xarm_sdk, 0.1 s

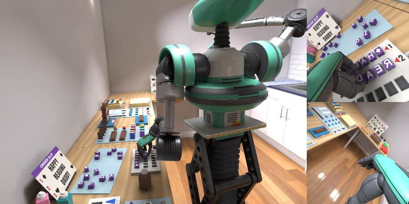R 413 -241 526, 0 0 -100, 100 0 0, 96, tips 15 -12 123, 21 106 124, 4 106 125, -13 107 122, -28 104 102. L 269 286 43, 0 0 -100, -22 -97 0, 10, tips 15 -29 124, 15 -63 125, 7 -45 63, -10 -43 56, -22 -42 51. Base. Camera -696 509 606, 93 -28 -25, -30 -95 -5
right.set_servo_cartesian([413.3, -241.0, 526.0, -179.9, 0.0, 90.0])
right.set_gripper_position(850)
right.move_thumb(14.9, -12.0, 123.1)
right.move_index(21.1, 105.6, 124.2)
right.move_middle(3.9, 106.3, 125.3)
right.move_ring(-12.6, 106.7, 121.6)
right.move_little(-28.2, 104.3, 102.2)
left.set_servo_cartesian([269.0, 285.9, 43.1, 179.8, -0.2, -13.0])
left.set_gripper_position(91)
left.move_thumb(15.1, -28.9, 123.8)
left.move_index(15.2, -63.0, 125.2)
left.move_middle(6.8, -45.3, 62.6)
left.move_ring(-10.1, -43.4, 55.6)
left.move_little(-21.9, -41.7, 51.1)
base.move(0.0, 0.0, 0.0)

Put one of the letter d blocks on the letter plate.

right.set_servo_cartesian([413.2, -241.1, 526.0, -179.9, 0.0, 90.0])
left.set_servo_cartesian([269.1, 285.7, 38.7, 179.8, -0.2, -13.0])
left.set_gripper_position(0)
left.move_thumb(16.1, -39.4, 121.0)
left.move_index(17.4, -52.1, 122.1)
left.move_middle(6.7, -45.3, 62.5)
left.move_ring(-10.2, -43.7, 55.3)
left.move_little(-21.5, -41.8, 51.3)
